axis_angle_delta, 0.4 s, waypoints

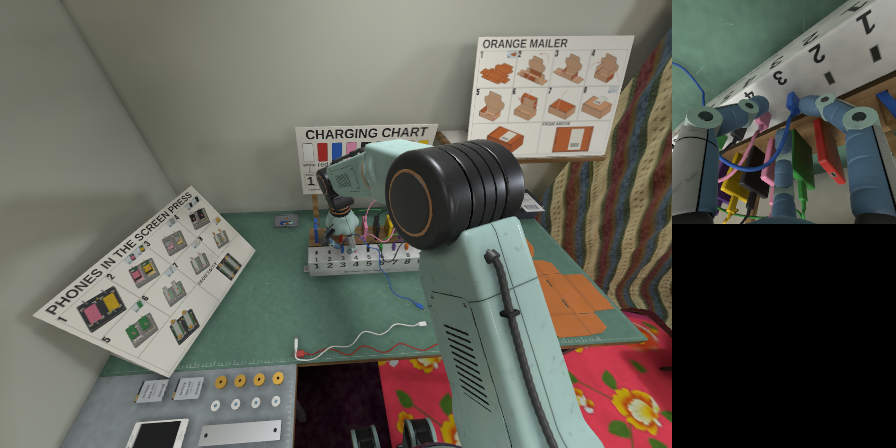R 534 116 117, 1 -12 -99, 93 37 -4, 33, tips 0 -25 147, 22 13 147, -21 12 147. Base. Camera 55 200 695, 70 -8 -71, -12 -99 0

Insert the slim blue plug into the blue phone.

position: -0.9 2.7 6.5; rotation: 0.01 0.10 0.99 5.5; gripper: 3.3; thumb: 0.0 0.1 0.0; index: 0.0 0.0 0.0; middle: 0.0 0.0 0.0
base: 0.0 0.0 0.0
